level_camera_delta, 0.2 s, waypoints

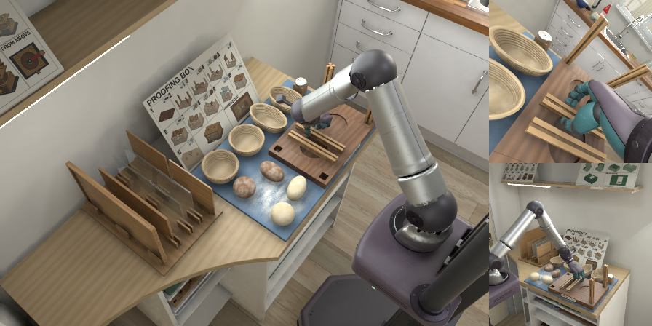R 224 1212 984, 0 100 0, 62 0 78, 31, tips 15 24 125, 23 70 125, 7 70 126, -10 41 66, -22 39 60. Base. Camera 1283, -1 82 57, 100 1 0

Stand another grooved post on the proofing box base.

R500512500500500500499t500500500r500500500l500500500 B500500500
